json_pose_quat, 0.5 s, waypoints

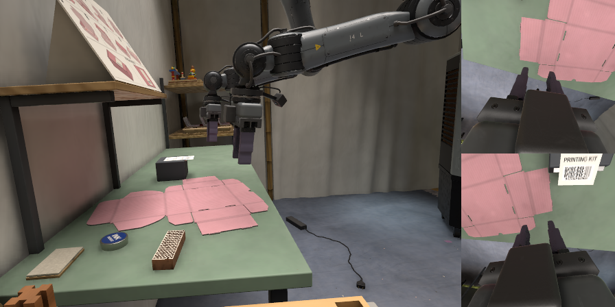R 325 -244 155, 9 10 -99, 10 -99 -9, 40. L 288 157 155, 11 -9 -99, 8 -99 10, 40. Base. Camera 396 766 268, -13 -98 -17, -99 14 -6
{"right": {"position": [0.325, -0.244, 0.155], "rotation": [0.049, -0.996, -0.049, -0.049], "gripper": 0.040}, "left": {"position": [0.288, 0.157, 0.155], "rotation": [0.046, 0.997, 0.043, 0.053], "gripper": 0.040}, "base": [0.000, 0.000, 0.000]}

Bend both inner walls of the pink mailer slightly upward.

{"right": {"position": [0.351, -0.235, 0.132], "rotation": [0.050, -0.996, -0.058, -0.048]}, "left": {"position": [0.306, 0.165, 0.132], "rotation": [0.045, 0.996, 0.050, 0.054]}}
